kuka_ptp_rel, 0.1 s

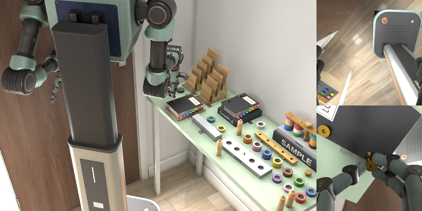R joints -5 -4 98 -4 -93 -169, 387 -214 91, 0 0 -100, -98 20 0, 6, tips 0 -12 144, 12 12 146, -12 11 146. L joints -53 1 136 0 -83 90, 139 243 138, -1 1 -100, -2 -100 -1, 126, tips 0 75 145, 12 -74 147, -12 -74 147. Torso joints 911. Base. Camera -1226 -571 1206, 78 21 -58, 25 -97 -2

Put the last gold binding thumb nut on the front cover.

R: PTP_REL {A1 0.39, A2 0.30, A3 -1.63, A4 0.18, A5 1.02, A6 -0.13}
R: GRIP(0.0)
